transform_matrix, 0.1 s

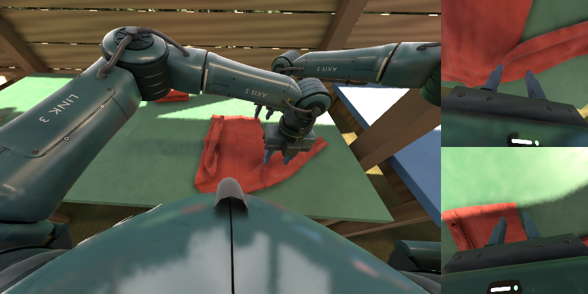R 579 -140 49, 16 8 -98, 1 -100 -8, 36. L 360 -152 61, -1 0 -100, -1 -100 0, 48. Base. Head 3 52. Camera 105 4 434, 62 3 -78, 5 -100 0
right matrix: 0.988 0.006 0.156 0.579 -0.007 -0.997 0.081 -0.140 0.156 -0.081 -0.984 0.049; gripper: 0.036
left matrix: 1.000 -0.008 -0.007 0.360 -0.008 -1.000 0.004 -0.152 -0.007 -0.004 -1.000 0.061; gripper: 0.048
base: 0.000 0.000 0.000
head: 0.050 0.901

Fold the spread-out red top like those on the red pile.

right matrix: 0.988 0.006 0.157 0.580 -0.007 -0.997 0.082 -0.138 0.157 -0.082 -0.984 0.038
left matrix: 1.000 -0.008 -0.006 0.358 -0.008 -1.000 0.002 -0.162 -0.006 -0.002 -1.000 0.046
